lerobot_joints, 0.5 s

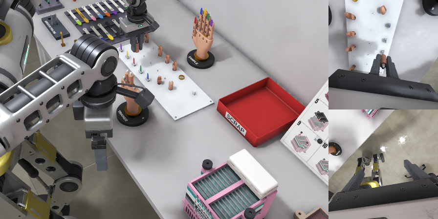R joints -6 123 37 121 -48 95 -135, 296 -274 1157, 0 0 -100, 0 -100 0, 110. L joints 107 72 -120 108 -89 75 -29, 400 361 904, 1 0 -100, -89 -45 -1, 16. Torso joints 408. Base. Camera 334 -767 1758, 11 68 -72, 99 -10 6
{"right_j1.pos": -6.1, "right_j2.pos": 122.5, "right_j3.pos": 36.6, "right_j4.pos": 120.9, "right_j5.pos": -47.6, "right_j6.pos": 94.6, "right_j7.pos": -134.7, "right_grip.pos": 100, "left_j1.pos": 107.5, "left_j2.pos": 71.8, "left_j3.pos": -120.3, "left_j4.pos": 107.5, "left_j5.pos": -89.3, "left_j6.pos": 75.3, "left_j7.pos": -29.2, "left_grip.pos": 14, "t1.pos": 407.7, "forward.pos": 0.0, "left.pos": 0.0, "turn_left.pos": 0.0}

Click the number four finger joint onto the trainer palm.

{"right_j1.pos": -6.1, "right_j2.pos": 122.4, "right_j3.pos": 36.5, "right_j4.pos": 121.1, "right_j5.pos": -47.8, "right_j6.pos": 94.4, "right_j7.pos": -134.6, "right_grip.pos": 100, "left_j1.pos": 111.5, "left_j2.pos": 58.9, "left_j3.pos": -115.1, "left_j4.pos": 116.7, "left_j5.pos": -83.3, "left_j6.pos": 79.5, "left_j7.pos": -8.2, "left_grip.pos": 0, "t1.pos": 408.9, "forward.pos": -0.1, "left.pos": 0.0, "turn_left.pos": 0.0}
